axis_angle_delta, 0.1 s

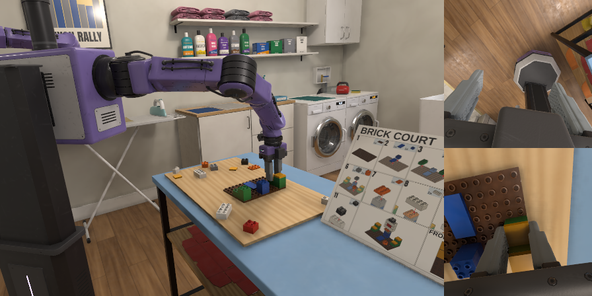R 358 -600 50, 1 0 -100, 73 -69 1, 31. L 479 292 387, 0 0 -100, 0 -100 0, 94. Camera -642 -679 444, 93 25 -27, 24 -97 -6

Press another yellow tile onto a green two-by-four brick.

right position: -0.1 0.0 0.0; rotation: 0.59 0.80 -0.12 0.2; gripper: 0.0
left position: 0.0 0.0 0.0
